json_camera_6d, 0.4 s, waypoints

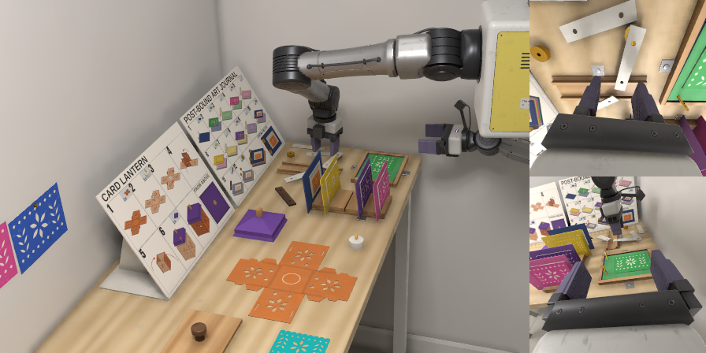R 464 -110 2220, -92 -7 37, 36 -47 81, 94. L 184 -87 2350, 6 85 53, 85 23 -47, 50. Base. Camera 1937, -6 -88 -47
{"right": {"position": [0.464, -0.110, 2.220], "rotation": [-0.122, -0.882, -0.456, 0.360, -0.467, 0.808], "gripper": 0.094}, "left": {"position": [0.184, -0.087, 2.350], "rotation": [0.520, -0.476, 0.709, 0.852, 0.229, -0.471], "gripper": 0.050}, "base": [0.000, 0.000, 0.000]}

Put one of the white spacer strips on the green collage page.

{"right": {"position": [0.464, -0.110, 2.220], "rotation": [-0.122, -0.882, -0.456, 0.360, -0.467, 0.808], "gripper": 0.094}, "left": {"position": [0.188, -0.084, 2.344], "rotation": [0.549, -0.438, 0.712, 0.833, 0.218, -0.509], "gripper": 0.050}, "base": [0.000, 0.000, 0.000]}
